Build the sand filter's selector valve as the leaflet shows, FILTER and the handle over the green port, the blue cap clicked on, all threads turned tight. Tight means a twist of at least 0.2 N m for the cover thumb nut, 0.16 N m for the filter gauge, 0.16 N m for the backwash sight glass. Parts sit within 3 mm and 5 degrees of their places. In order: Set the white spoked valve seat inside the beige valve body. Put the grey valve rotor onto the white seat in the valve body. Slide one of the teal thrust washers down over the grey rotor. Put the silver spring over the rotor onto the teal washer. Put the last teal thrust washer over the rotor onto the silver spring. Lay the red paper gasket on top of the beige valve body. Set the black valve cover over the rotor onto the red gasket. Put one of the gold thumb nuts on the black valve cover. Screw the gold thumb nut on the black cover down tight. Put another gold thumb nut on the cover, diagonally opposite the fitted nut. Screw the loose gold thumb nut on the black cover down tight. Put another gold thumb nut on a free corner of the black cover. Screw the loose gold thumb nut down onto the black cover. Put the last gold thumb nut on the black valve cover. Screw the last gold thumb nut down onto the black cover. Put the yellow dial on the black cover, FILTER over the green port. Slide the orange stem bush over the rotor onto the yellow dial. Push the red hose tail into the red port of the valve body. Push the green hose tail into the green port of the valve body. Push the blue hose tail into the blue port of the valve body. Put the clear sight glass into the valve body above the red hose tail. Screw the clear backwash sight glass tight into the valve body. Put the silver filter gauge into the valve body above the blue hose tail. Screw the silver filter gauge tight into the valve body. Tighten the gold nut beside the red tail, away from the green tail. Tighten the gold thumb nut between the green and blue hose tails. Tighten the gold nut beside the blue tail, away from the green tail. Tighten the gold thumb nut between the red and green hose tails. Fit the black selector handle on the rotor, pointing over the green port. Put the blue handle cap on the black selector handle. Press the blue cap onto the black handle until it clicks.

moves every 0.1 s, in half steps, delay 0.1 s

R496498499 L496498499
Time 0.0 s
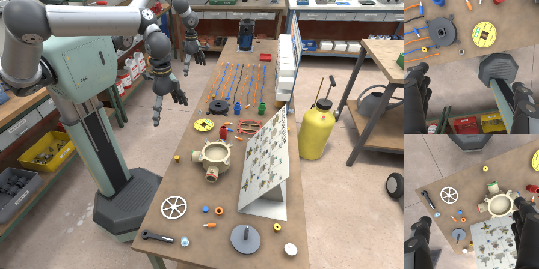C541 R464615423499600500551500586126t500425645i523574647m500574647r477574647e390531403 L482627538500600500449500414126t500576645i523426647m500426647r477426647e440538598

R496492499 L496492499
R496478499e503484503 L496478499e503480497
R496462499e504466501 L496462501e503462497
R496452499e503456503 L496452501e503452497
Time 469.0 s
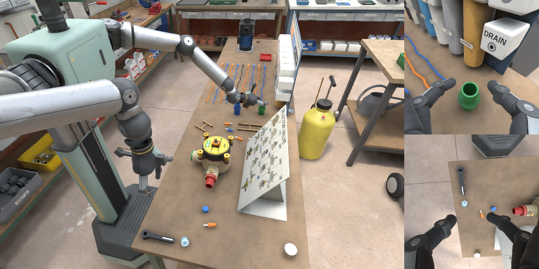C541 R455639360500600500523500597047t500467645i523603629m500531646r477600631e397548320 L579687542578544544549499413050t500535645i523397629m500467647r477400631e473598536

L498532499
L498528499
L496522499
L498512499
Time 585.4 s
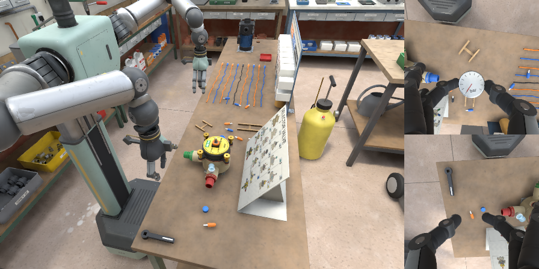C541 R458639373500600500522500598032t500474645i523598633m500524647r477603629e400555331 L492640519500600500519500598036t500528645i523422645m500474646r477422645e457547580

L522532438480446505500
L524536430477438509500
L525536428476436512500e527534476
L525536428478436515500e524532479
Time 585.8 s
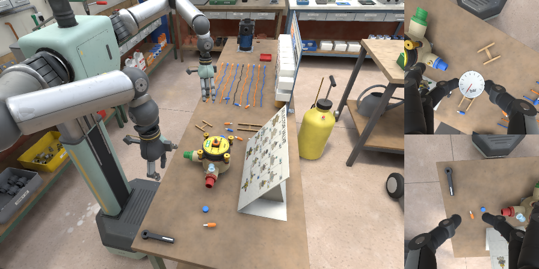C541 R458639373500600500522500598032t500474645i523598633m500524647r477603629e400555331 L497647504497599484477515596036t500528645i523422645m500474646r477422645e462552577

L523536427477438517500e525540475
L523538427478438519500e524546477
L524536430480440522500e524546473
L525538428479440526500e523550475
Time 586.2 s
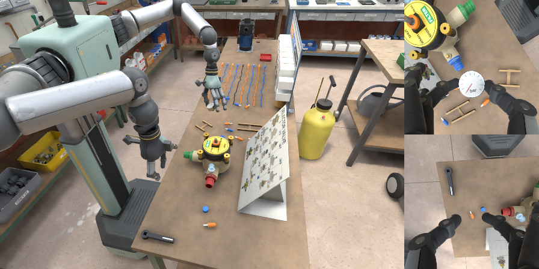C541 R458639373500600500522500598032t500474645i523598633m500524647r477603629e400555331 L503656488494594467434521572036t500528645i523422645m500474646r477422645e467560572

L525536428478440527500e521554474
L524536432480442530500e518558472
L523540436479444532500e516558471
L522540440481448532500
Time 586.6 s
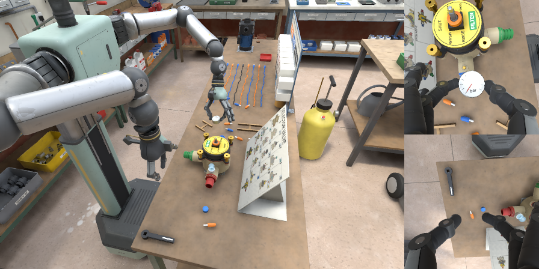C541 R458640373500600500522500598032t500474645i523598633m500524647r477603629e400555331 L509664473492587451407511535036t500528645i523422645m500474646r477422645e472571566

L514540452486466521500
L508542469494484509500
L504536485
L499530496
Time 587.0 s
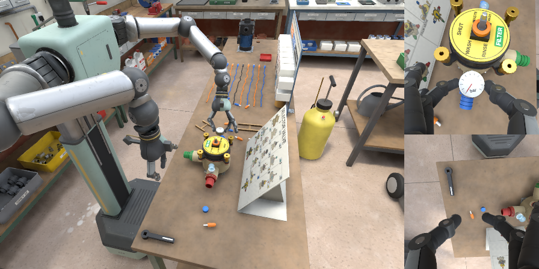C541 R458640373500600500522500598032t500474645i523598633m500524647r477603629e400555331 L512673463492581443401499513036t500528645i523422645m500474646r477422645e474582560

L497516503500500500500
L497504503
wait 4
L499498504
hold
